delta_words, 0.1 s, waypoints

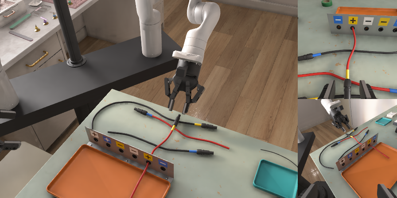R -361 544 464, 73 57 39, 38 14 -92, 85. L 58 701 673, -30 67 -68, -92 0 40, 38. Camera 773, -4 70 71, 100 6 0

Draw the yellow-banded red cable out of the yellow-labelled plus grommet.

R right 0 L left 4 down 25 near 9 tipaway 0
